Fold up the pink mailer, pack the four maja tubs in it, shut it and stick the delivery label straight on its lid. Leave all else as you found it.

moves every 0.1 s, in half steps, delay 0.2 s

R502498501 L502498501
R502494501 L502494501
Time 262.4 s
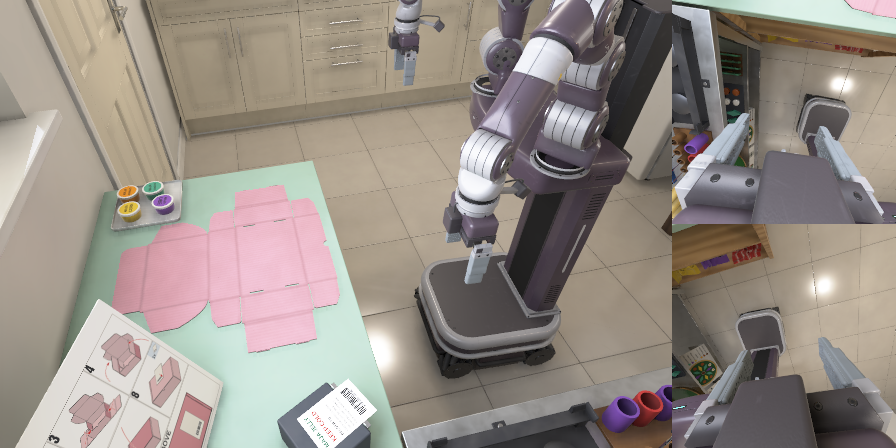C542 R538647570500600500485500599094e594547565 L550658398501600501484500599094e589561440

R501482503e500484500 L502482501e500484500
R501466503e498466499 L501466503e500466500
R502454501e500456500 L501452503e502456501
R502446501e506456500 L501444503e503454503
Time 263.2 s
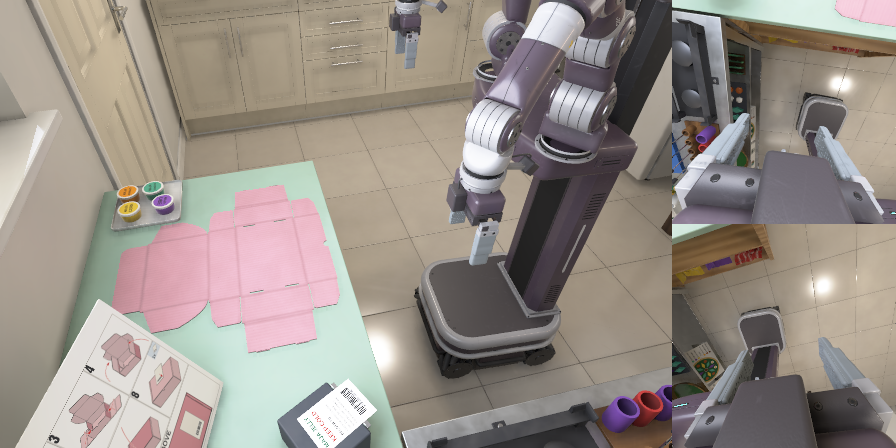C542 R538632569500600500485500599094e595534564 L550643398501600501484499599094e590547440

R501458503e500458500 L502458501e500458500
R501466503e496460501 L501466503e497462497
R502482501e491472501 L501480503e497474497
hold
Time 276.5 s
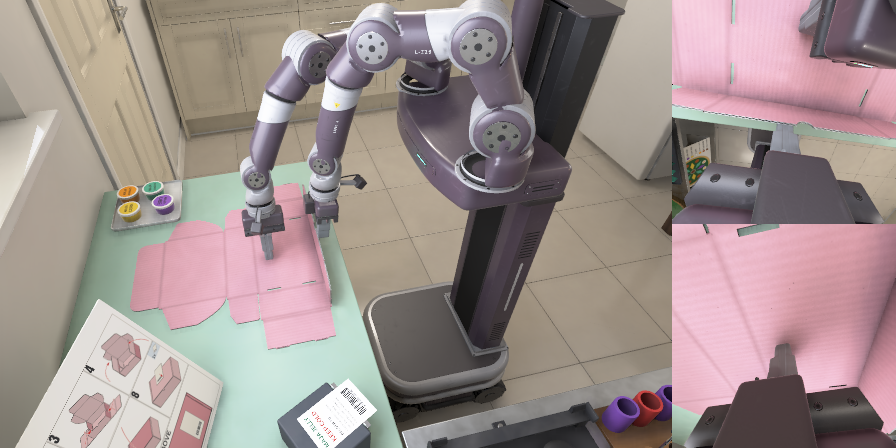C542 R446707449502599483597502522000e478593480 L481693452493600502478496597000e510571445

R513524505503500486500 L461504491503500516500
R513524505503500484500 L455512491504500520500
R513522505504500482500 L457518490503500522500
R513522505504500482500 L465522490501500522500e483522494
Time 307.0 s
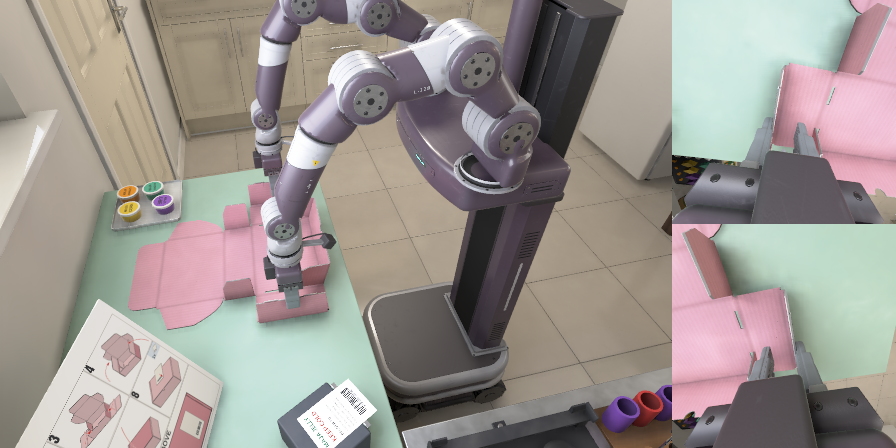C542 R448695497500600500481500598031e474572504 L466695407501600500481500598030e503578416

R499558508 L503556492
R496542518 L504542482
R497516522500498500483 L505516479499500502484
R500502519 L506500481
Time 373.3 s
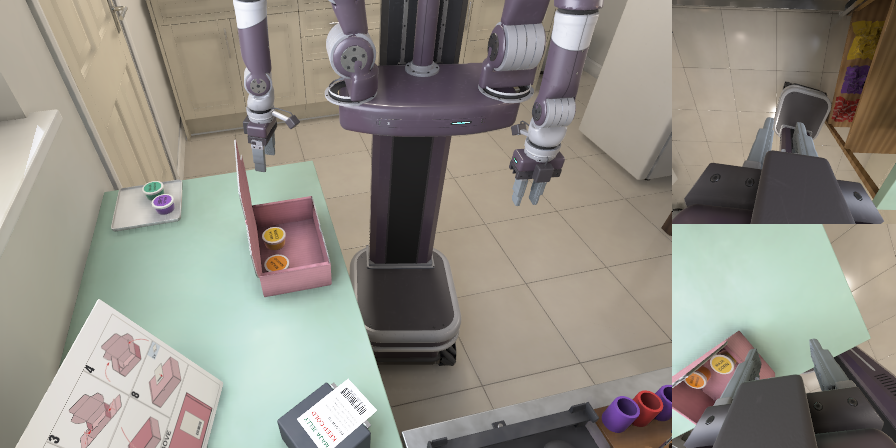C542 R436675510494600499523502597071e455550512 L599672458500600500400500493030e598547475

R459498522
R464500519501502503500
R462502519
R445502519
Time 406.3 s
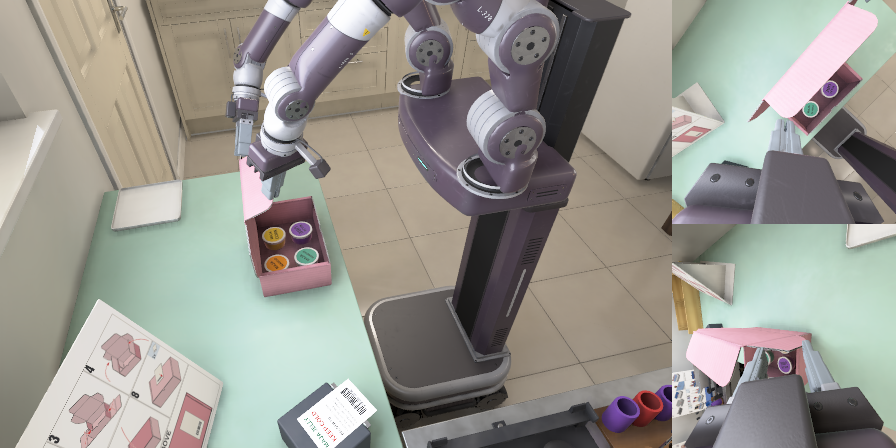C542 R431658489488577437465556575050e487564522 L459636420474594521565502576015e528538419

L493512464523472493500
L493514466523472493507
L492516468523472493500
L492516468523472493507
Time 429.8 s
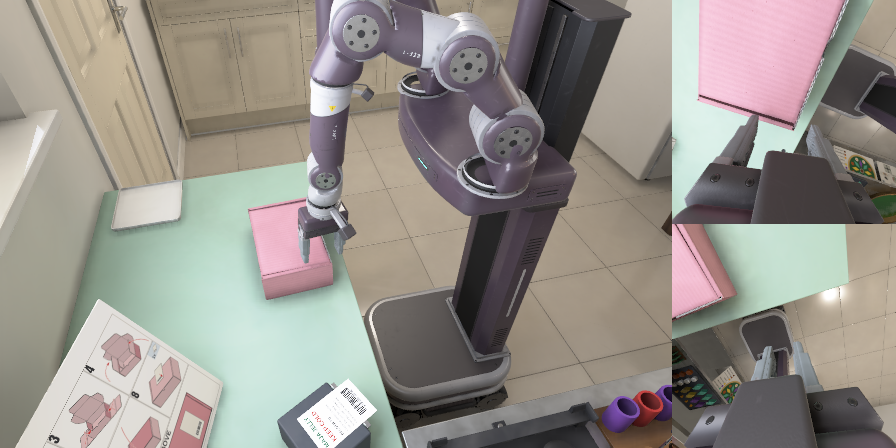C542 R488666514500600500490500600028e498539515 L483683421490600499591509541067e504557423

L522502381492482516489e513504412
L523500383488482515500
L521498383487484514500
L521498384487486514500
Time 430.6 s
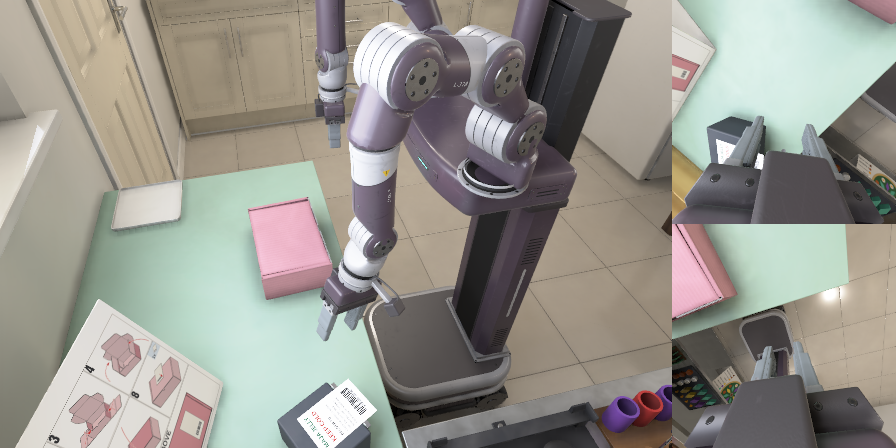C542 R488666514500600500490500600028e498539515 L492683372470594484575534556056e516560387

L520494393484494509500
L518498405487492506500
L514504422492492504500
L507502454496494501500
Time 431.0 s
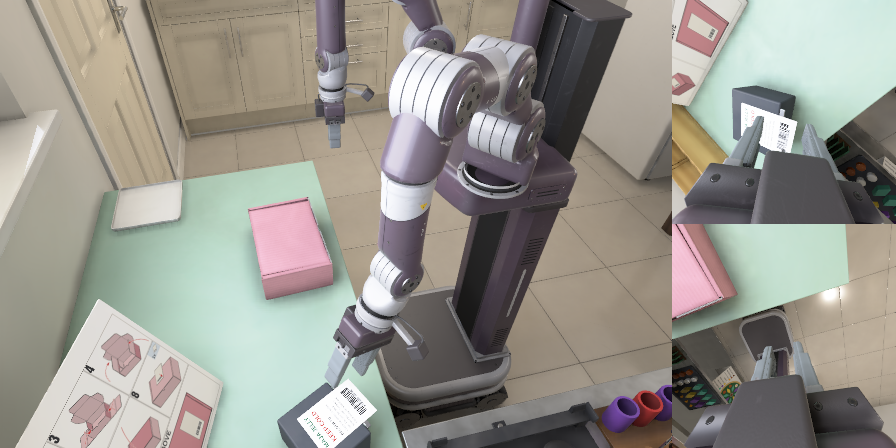C542 R488666514500600500490500600028e498539515 L496683350465590474570544556056e525562376

hold
L500498500
hold
hold
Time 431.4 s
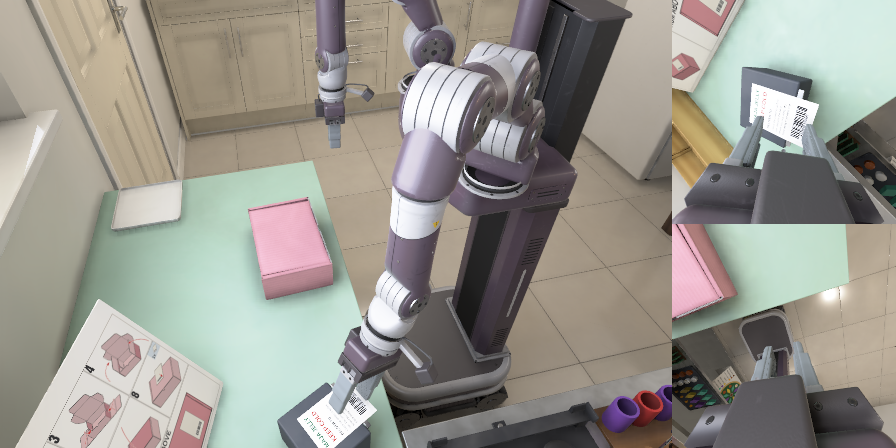C542 R488666514500600500490500600028e498539515 L497684343465589472569545557056e526564373

hold
hold
L501498503
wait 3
L511502510
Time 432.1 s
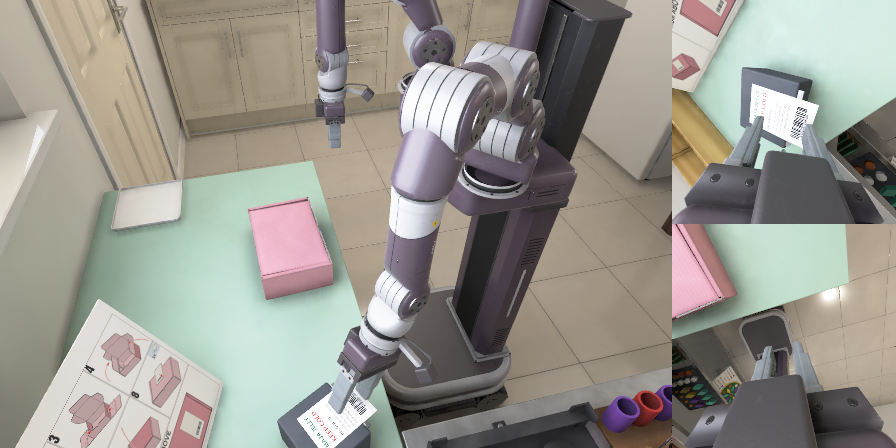C542 R488666514500600500490500600028e498539515 L496684344465589471569545557056e526564373

L518508517497498501500
L511526512
L501540503
L497528497
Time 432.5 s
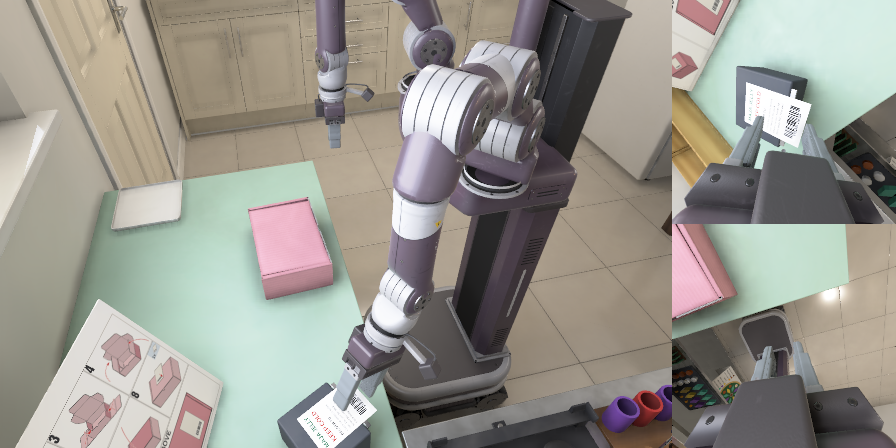C542 R488666514500600500490500600028e498539515 L499688346465589470568546557056e526566373

L495506496
L495490496500500500500
L497482497
L497478497
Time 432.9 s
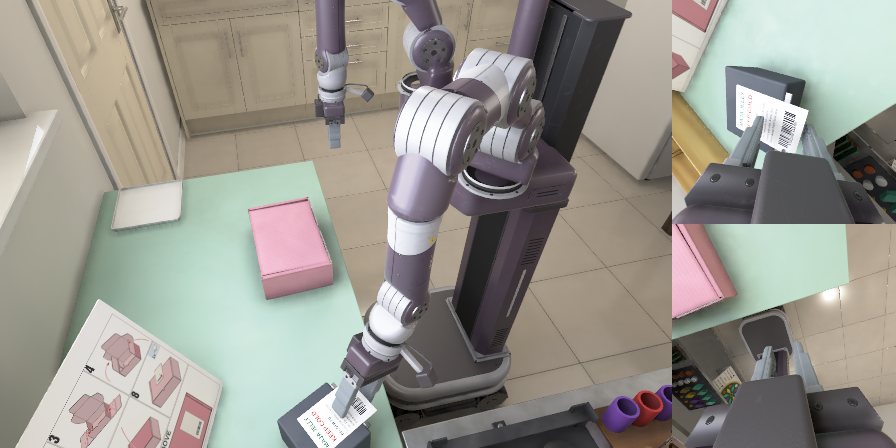C542 R488666514500600500490500600028e498539515 L497689344465589470568546557056e524570372

L495478496
L491478495
L490478492
L493484496
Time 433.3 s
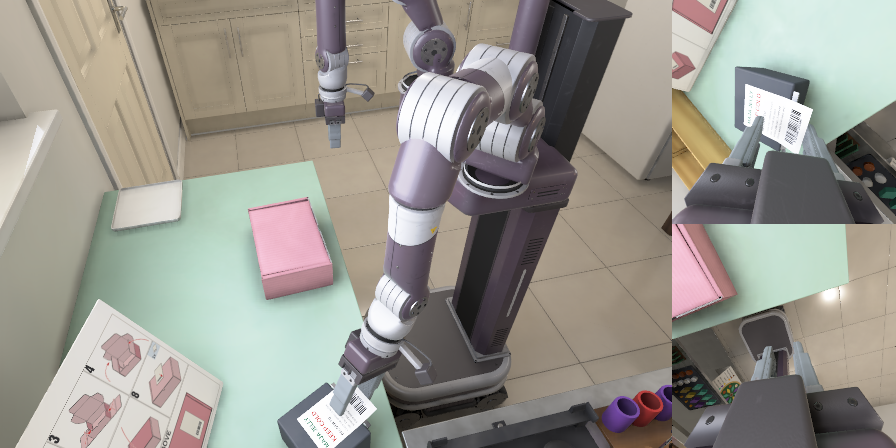C542 R488666514500600500490500599028e498539515 L497685344466589471568545558056e525566373

L500494500499500502471
L503500503
L501498503499500502471
L506502506
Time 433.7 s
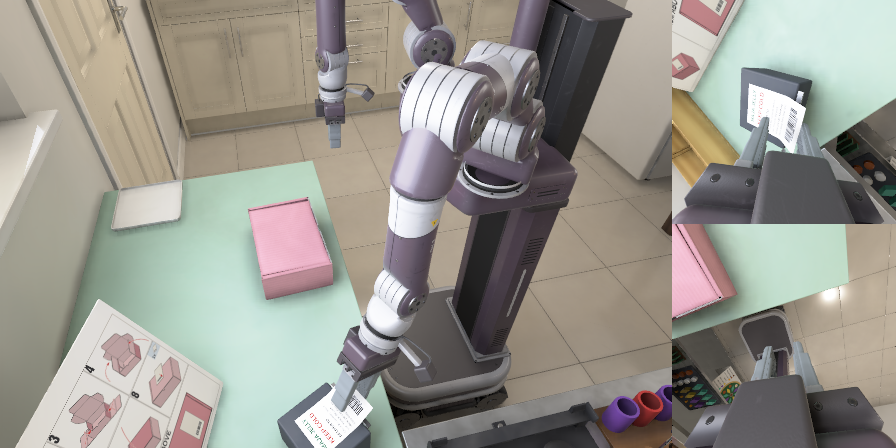C542 R488666514500600500490500600028e498539515 L496684344465589471568545558014e526564373

L510502508
L509500505
hold
hold
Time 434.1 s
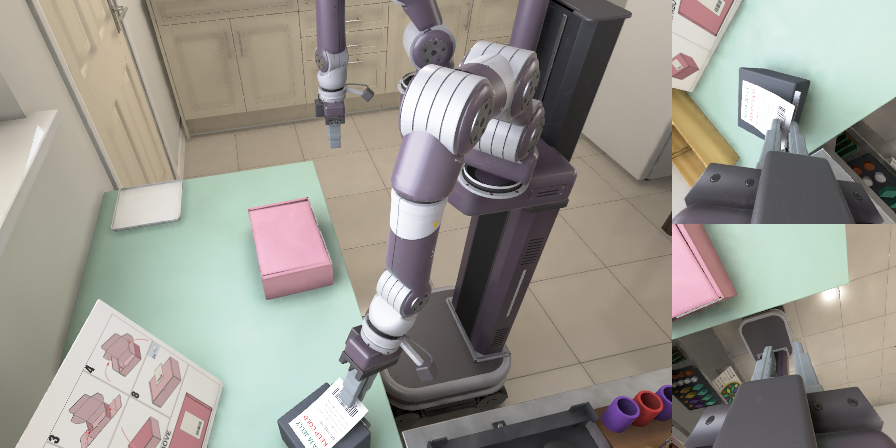C542 R488666514500600500490500600028e498539515 L497684345465589471568546557012e526565373

L501498503500500500488
hold
hold
hold
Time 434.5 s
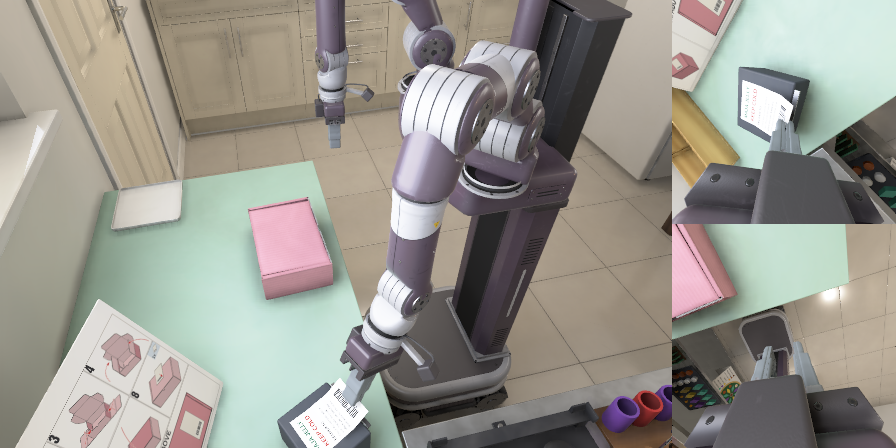C542 R488666514500600500490500600028e498539515 L497684344464589471568546557000e526564373

hold
hold
hold
L498484499500500500500
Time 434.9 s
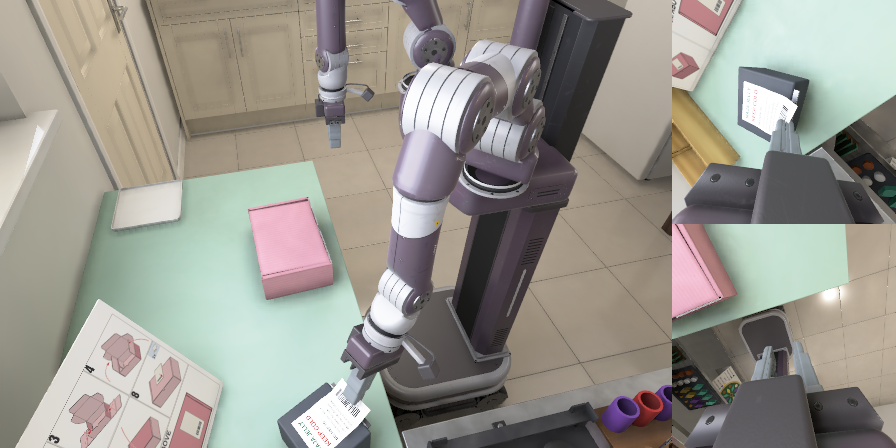C542 R488666514500600500490500600028e498539515 L498684345465589471568546558000e526564373

L495468496
L492454493
L490448492
L488442492
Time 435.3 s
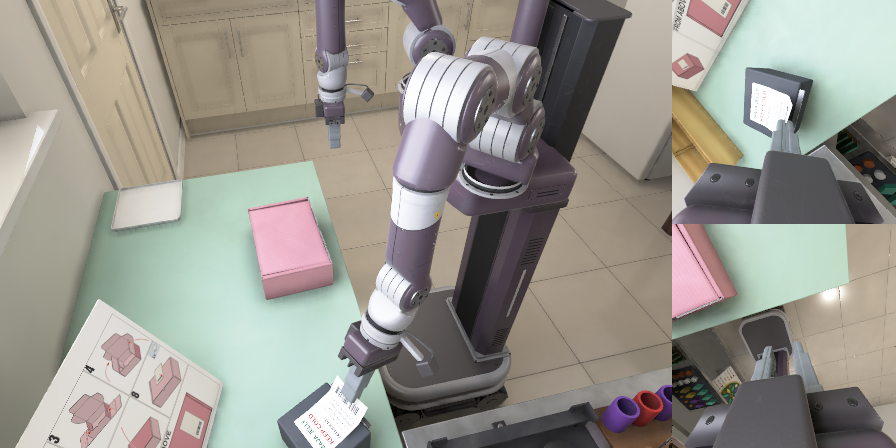C542 R488666514500600500490500600028e498539515 L496677343465589470568546557000e527559376

L488436492
L492430493
L495430496
L499456497
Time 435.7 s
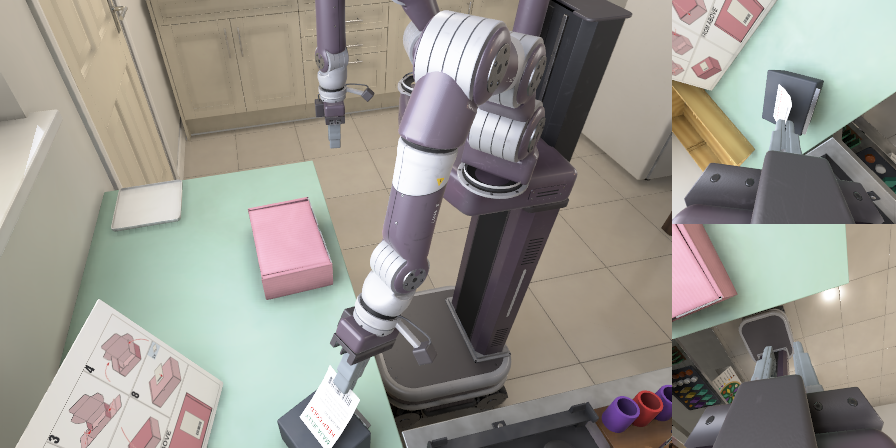C542 R488666514500600500490500600028e498539515 L494665342465589470568546557000e531549381

L500484500
hold
hold
hold
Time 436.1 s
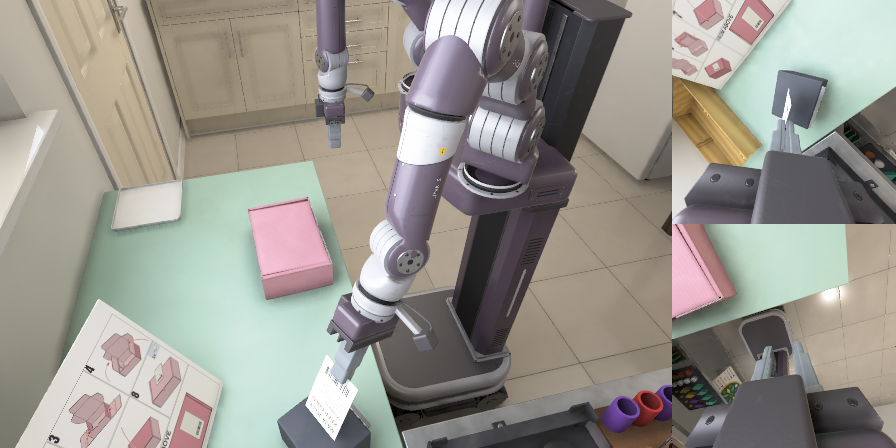C542 R488666514500600500490500600028e498539515 L493659341465589471568545558000e532545383

hold
hold
hold
R503498503
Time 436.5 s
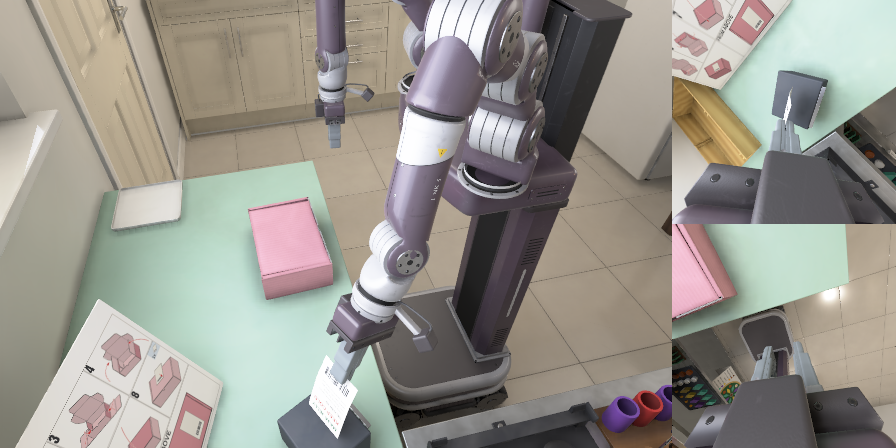C542 R488666514500600500490500600028e498539515 L493659341465589471568546558000e532545383

hold
hold
hold
hold
R479500487501494498500e501506485 L489492538499508502500
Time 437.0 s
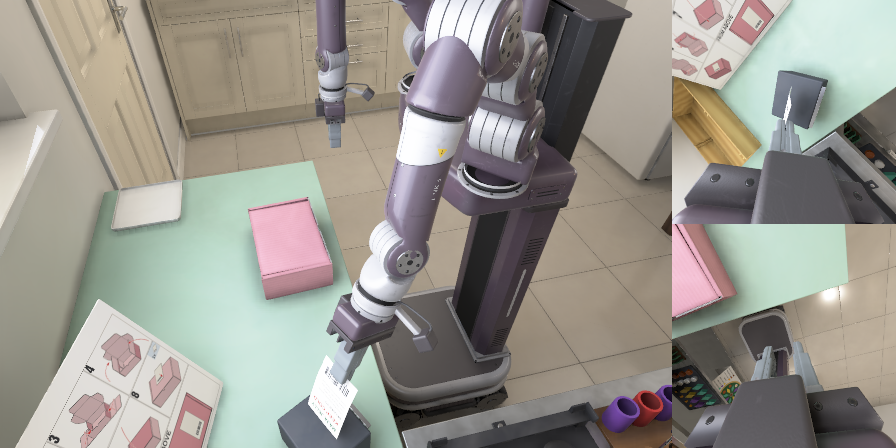C542 R488666514500600500490500600028e499539515 L493659341465589471568546558000e532545383

R457500472501484498500e501510479 L477488579497514503500e495492521
R441504467503464499500 L469492602496514507500
R438508470504446501500 L467500607495514509500
R449510470501440503500 L467506607497514509500
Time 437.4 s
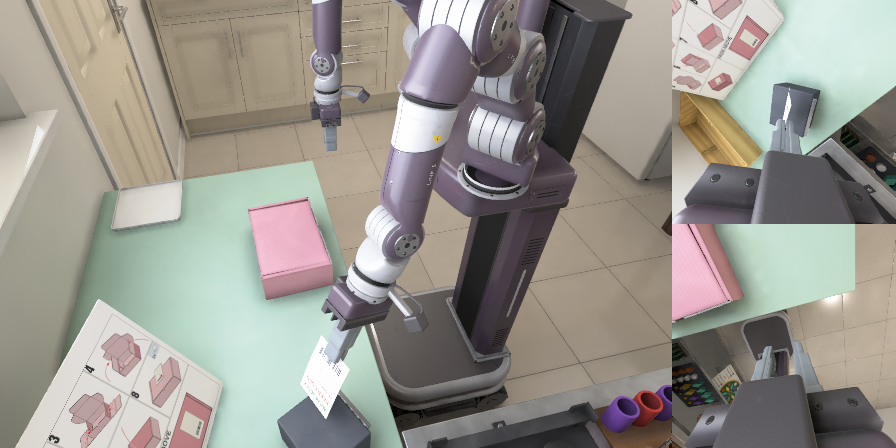C542 R479667508500600500472500596028e498541512 L488658357460587471571549550000e530543390

R456512468499440502497 L469508610499516510500
R456510468499440502500 L467506609501518511500
R456510468499442502491 L466506611501520511500
R456510468499442502500 L466506611500520513500
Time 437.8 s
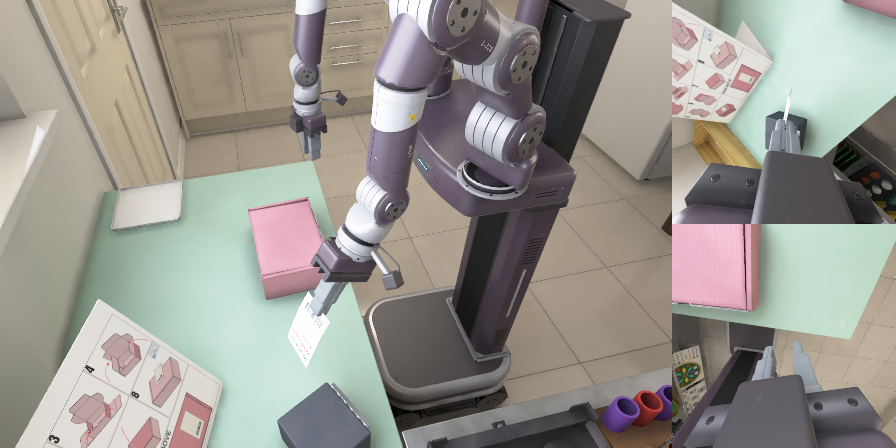C542 R469670501500600500433500574017e493545507 L480660380450583475573555541000e523543400

R456508468497442501493 L466506611500518513500
R458504469492446499500 L467504609497514514500
R459502471485450499496 L467504607495510515500
R459502471483452500500 L469502610495508515500
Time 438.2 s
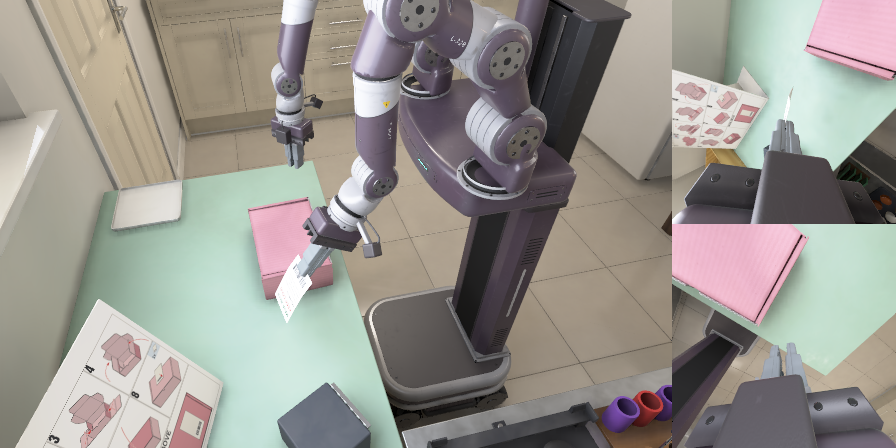C542 R461672495501600498410502544010e489550504 L474661400442579479572562532000e515546415

R461502472483452500495 L469502610493508514500
R461500472483452500500 L469502608493508514500
R459500471482452502500 L472504607493506514500
R459502471482452504500 L473506603494504513500
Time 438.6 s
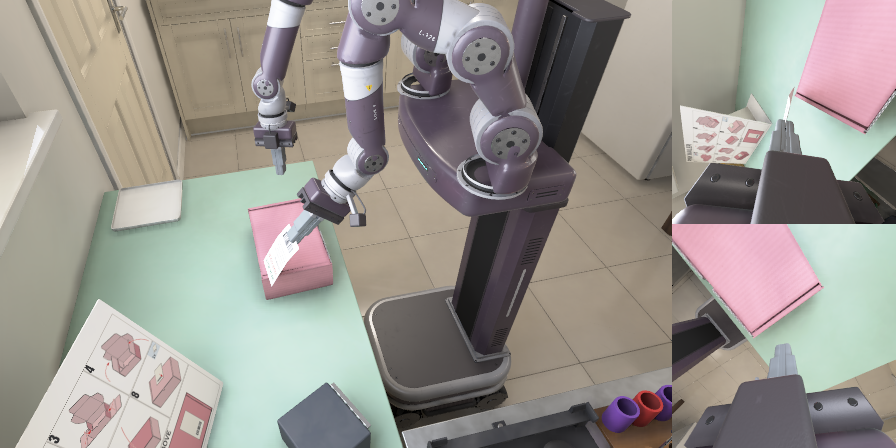C542 R452673489504599486400505508000e484555504 L466662423433571478566571525000e510551436

R459504471481454506500 L475508597494506511500
R459510471487468506500e484518503 L479512586498508506500e517528555
R464516475492482504500 L482514570499510502500
R479512482 L491508539
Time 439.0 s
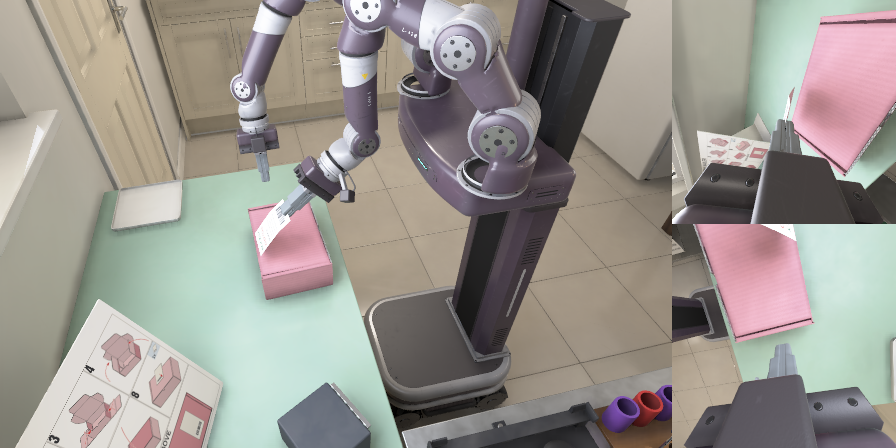C542 R442674483507597477403501476000e479561504 L460664444427564477561577519000e512558454

hold
hold
hold
hold
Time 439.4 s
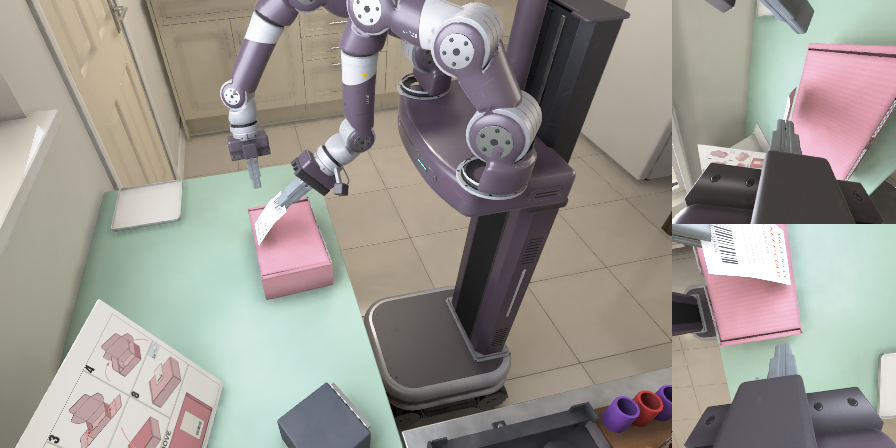C542 R439676481507597475404500473000e477564504 L459665449426564479562577517000e512559457

hold
L503498497
L503498497
hold
hold
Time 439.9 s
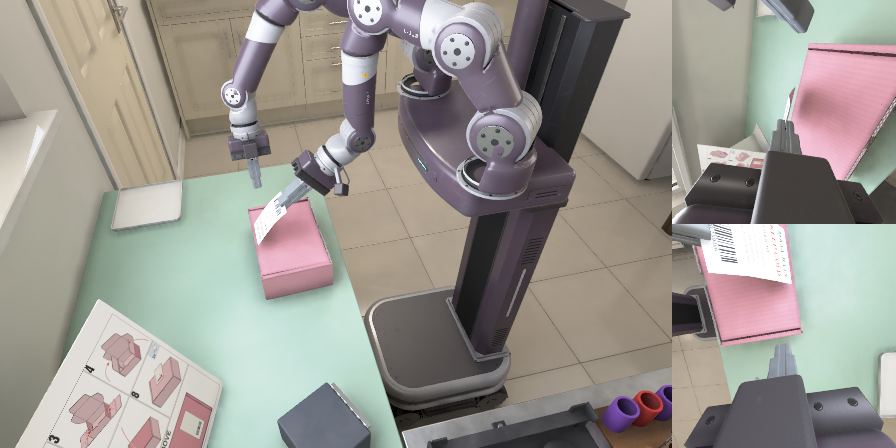C542 R439676481507597475404500473000e477564504 L459665449426564479562577517000e512559456

L514522503
L528544505
L533546507
L533536507
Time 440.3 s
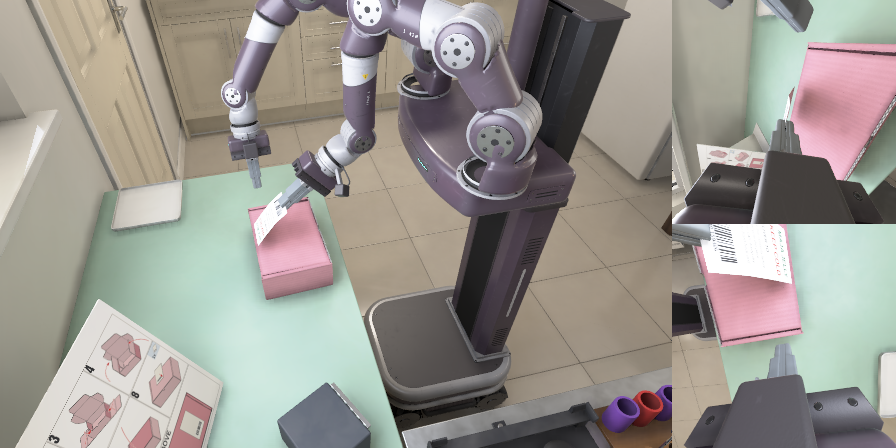C542 R439676481507597475404500473000e477564504 L462670450426564479562577517000e511564459

L521520505
hold
Re494498498 L503500499
hold
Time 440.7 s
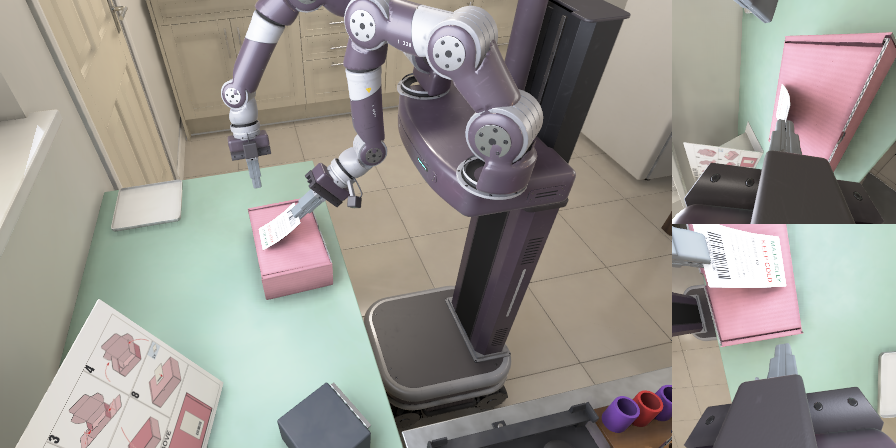C542 R439676481507597475404500473000e477564504 L466675451426564479562577517000e511569463

hold
hold
R504496495 L504500499
R513498468 L512516502
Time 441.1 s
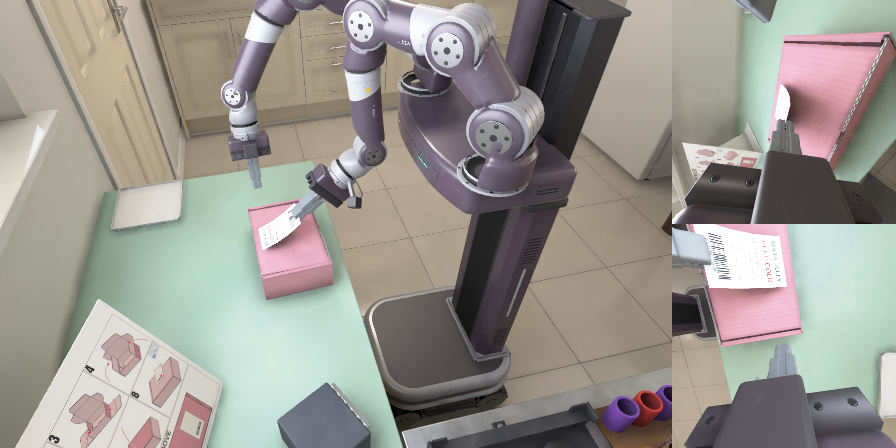C542 R439676481507597475404500473000e477564504 L466675451426564479562577517000e510569463

R521500439 L520534505
R525502426 L518544504
R526502424 L515544501
R526506424 L508526501
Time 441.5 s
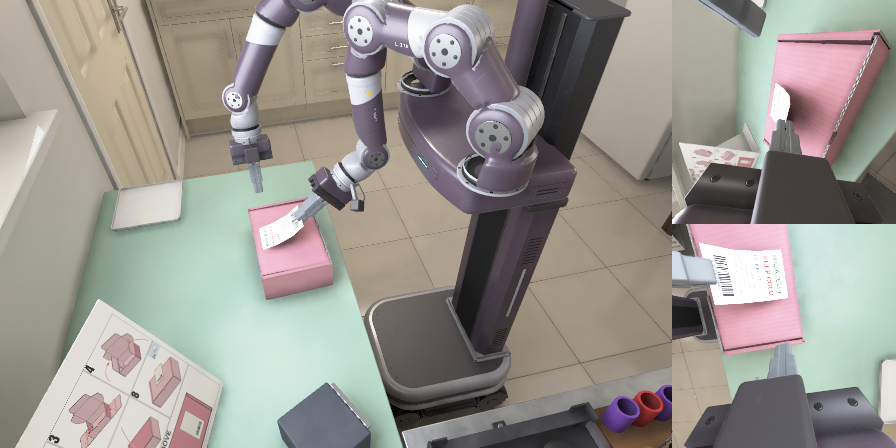C542 R442676472507597475404500473000e478564497 L468680452426564479562577517000e510575466

R528508425
R527514427
R526522431
R521538444
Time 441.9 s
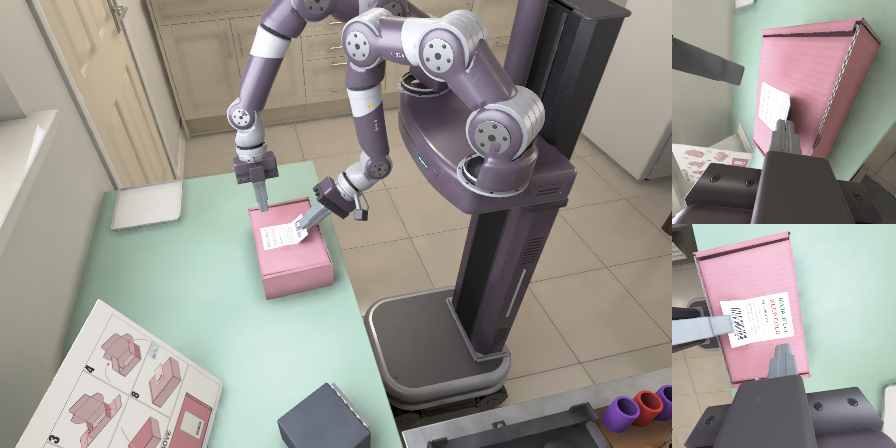C542 R448679454507597476404500473000e481566486 L469685452426564479561577517000e509579467

R502498501500500500500 L502498501500500500500
hold
hold
hold
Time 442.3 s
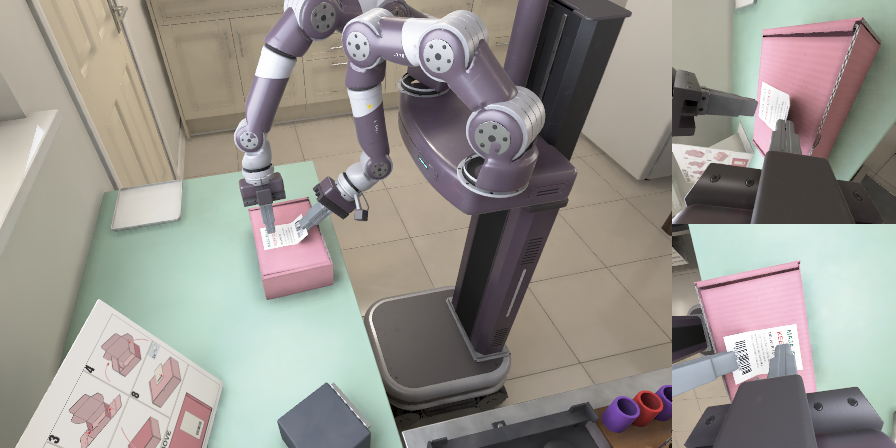C542 R449680450507597476404500473000e482568484 L469685452426563479561577517000e510579468

hold
R503498499498500499500
R504502493484500497500
R506504489471500492500
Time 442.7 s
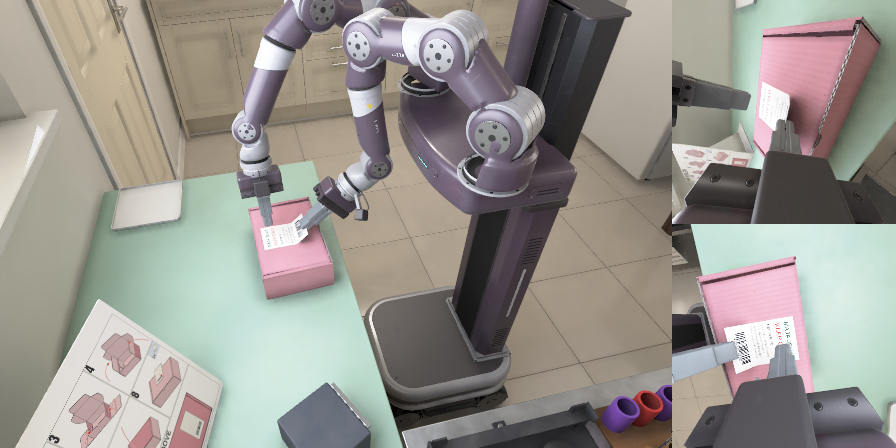C542 R449680450507597475404501473000e482568484 L469685452426564479561577517000e510579468

R505504487463500490500
R503506486463500491500
R501520490476500496500
R501532496
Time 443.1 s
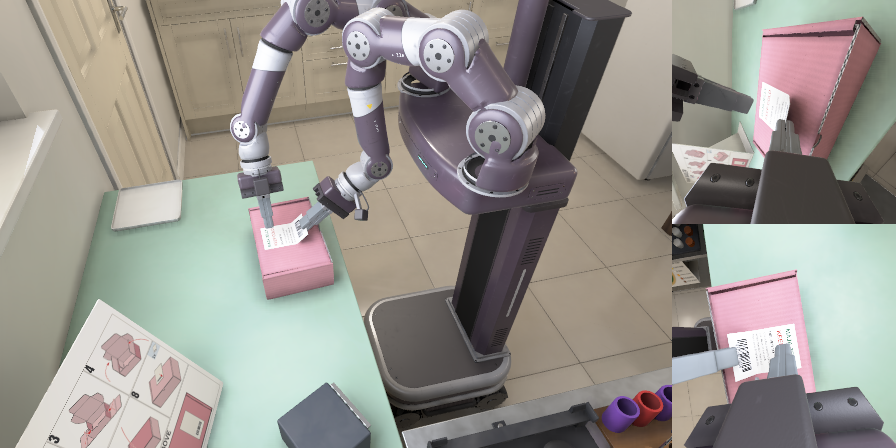C542 R450682448513588454404500473000e478572489 L469685452426564479561577517000e510579467

R503528499498500499500
R502516501
R502510501
R502508501
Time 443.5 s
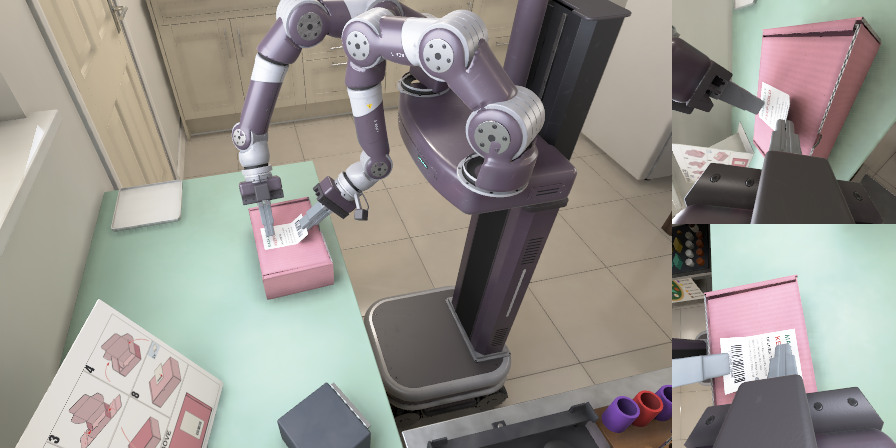C542 R450687447514586451404500473000e476578490 L469685452426564479561577517000e510579468

R503506499
hold
hold
L501498498500500500512
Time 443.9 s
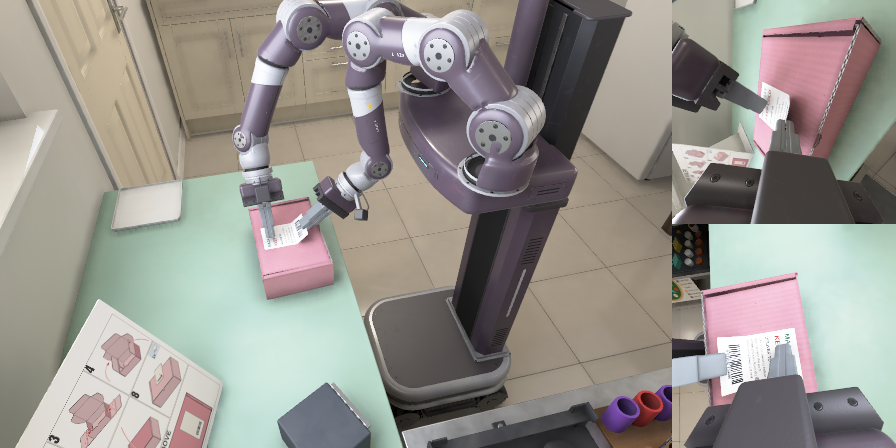C542 R450688447514586450404500473000e476579490 L469685452426564479561577517000e509579467

hold
hold
L502500501
L511492504
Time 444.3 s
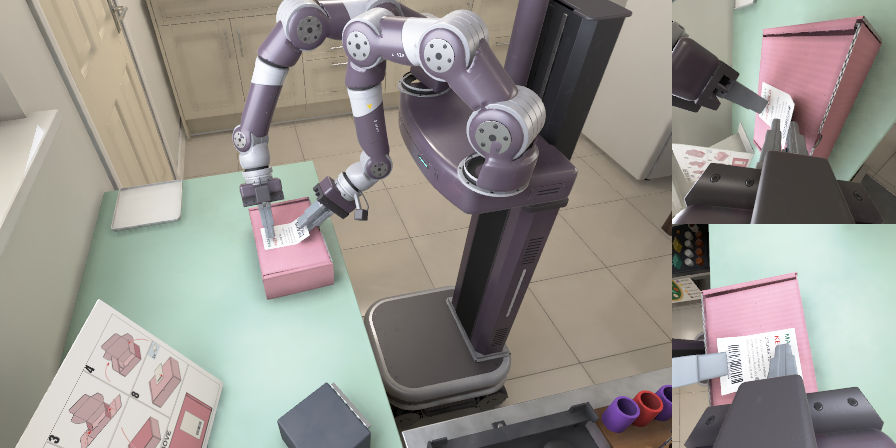C542 R450688447514586450404500473000e476579490 L469685452426564479561577517012e509579467

L529476508
R503508499 L542464493501500496500
L548464466503500491500
R503502499 L546470440505500485506
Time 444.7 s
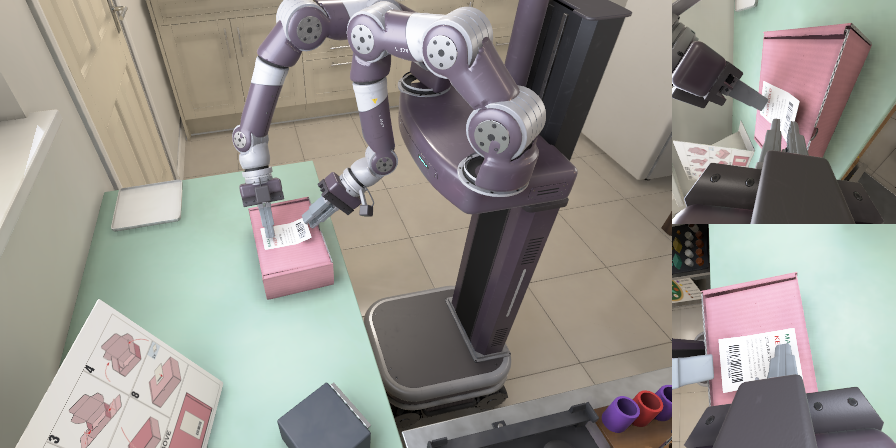C542 R450688447514586450404500473000e476579490 L476679451427565480563576517012e513574469

R503490499 L542474419506500481500
R516486503 L542478409505500479509
R539490509 L542482409505500479500
R544498513 L541484406505500479508
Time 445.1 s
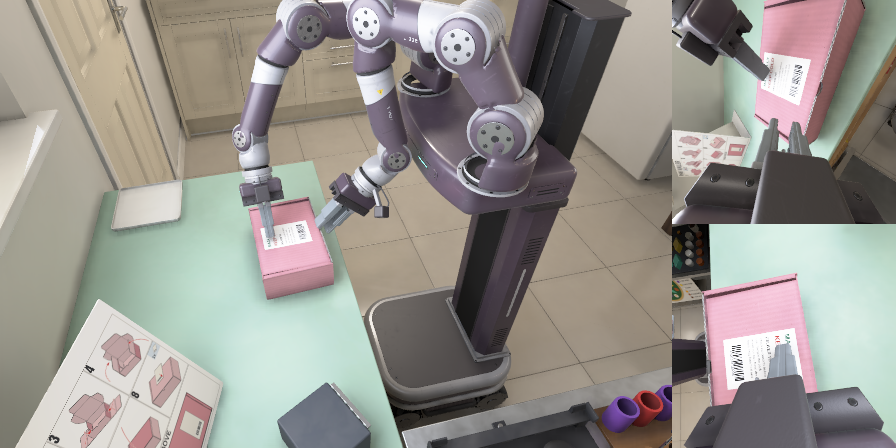C542 R451687448514586450404500473000e476577490 L484675437436575483572567520026e511563453

R525506507 L537486405505498480500
R508510501 L535490404505498480508
R500510500 L533492404505500479500
R500506500 L526492424504500482508
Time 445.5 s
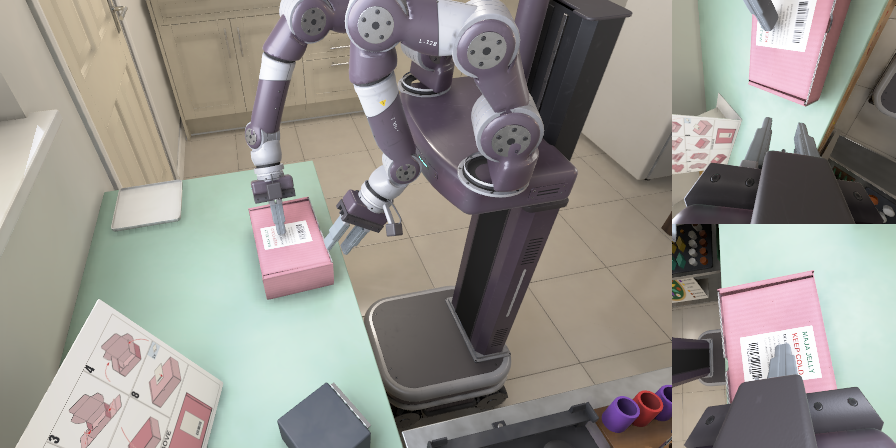C542 R456688449514586451404500473000e478575490 L492672417448584486581554523042e510555425

R502508501 L515496463
R501502503 L503498492
R501492503
R515486505
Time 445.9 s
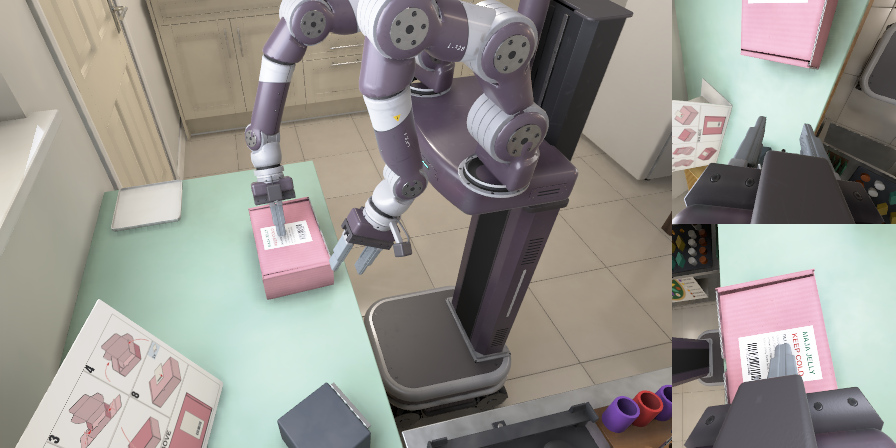C542 R456688449514586450404500473000e477576490 L495671407455588489585547524050e514551411

R540490512
R544498513
R523506506
R506510502
